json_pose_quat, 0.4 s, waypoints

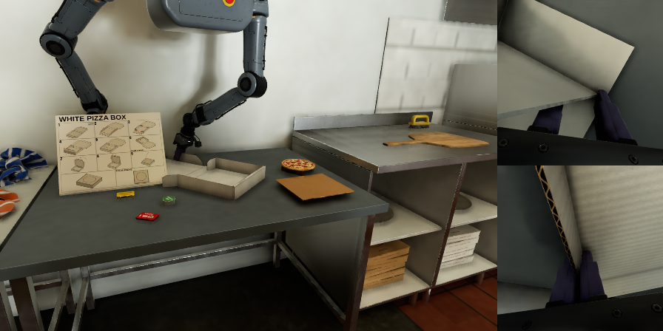R 358 -47 21, 33 25 -91, -47 88 7, 9. L 335 348 32, -23 27 -94, 97 2 -24, 40. Base. Camera -1005 526 461, 76 -57 -31, -59 -81 2
{"right": {"position": [0.358, -0.047, 0.021], "rotation": [0.195, -0.230, 0.950, 0.082], "gripper": 0.009}, "left": {"position": [0.335, 0.348, 0.032], "rotation": [0.180, -0.699, -0.692, -0.011], "gripper": 0.040}, "base": [0.000, 0.000, 0.000]}

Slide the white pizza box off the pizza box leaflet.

{"right": {"position": [0.361, -0.075, 0.017], "rotation": [0.187, -0.232, 0.953, 0.047], "gripper": 0.000}, "left": {"position": [0.329, 0.377, 0.031], "rotation": [0.206, -0.704, -0.679, -0.035]}}
